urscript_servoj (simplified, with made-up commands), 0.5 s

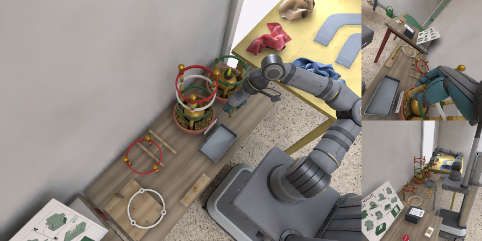R joints 97 81 112 118 -48 76 -39, 375 -57 280, -1 -1 -100, 42 91 -1, 9, tips 13 28 104, 20 49 105, 6 49 105. Torso joints 547. Base. Camera 255 350 1106, 27 -28 -92, -75 -66 -2
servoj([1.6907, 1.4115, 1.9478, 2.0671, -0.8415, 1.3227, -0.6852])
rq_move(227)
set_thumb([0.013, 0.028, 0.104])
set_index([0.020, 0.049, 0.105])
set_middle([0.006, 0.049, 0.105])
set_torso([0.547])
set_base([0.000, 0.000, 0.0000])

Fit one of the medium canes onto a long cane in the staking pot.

servoj([1.7625, 1.3952, 1.8549, 1.8488, -0.9606, 1.2679, -0.6164])
rq_move(255)
set_thumb([0.013, 0.032, 0.103])
set_index([0.020, 0.047, 0.104])
set_middle([0.005, 0.046, 0.104])
set_base([0.000, 0.000, -0.0005])
